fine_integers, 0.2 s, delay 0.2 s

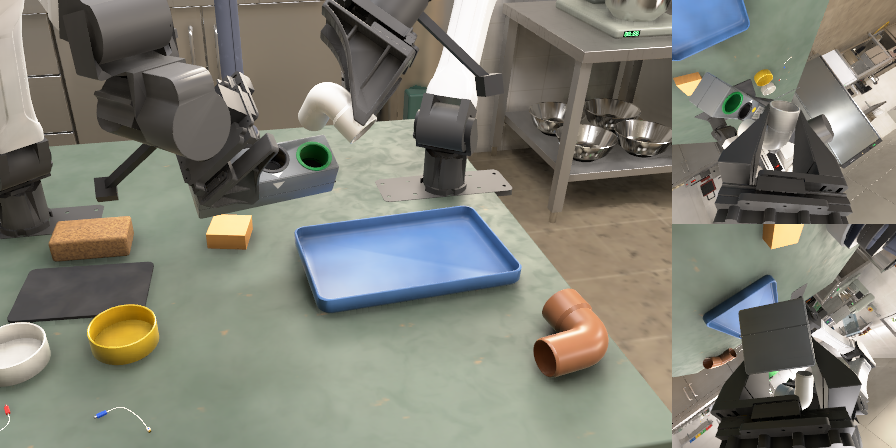R 241 -6 134, -46 69 -56, -86 -20 46, 50. L 290 120 217, 40 -67 -62, 78 -10 61, 36. Camera 899 -20 478, -84 15 -53, 18 98 0
24109,-556,13403,-18566,18546,13674,4970,29018,12034,21714,18458,12804,-663,3591

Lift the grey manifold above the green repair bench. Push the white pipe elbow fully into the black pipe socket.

23281,-946,13966,-18480,18719,14113,3949,29750,9304,21526,18947,10540,221,3149
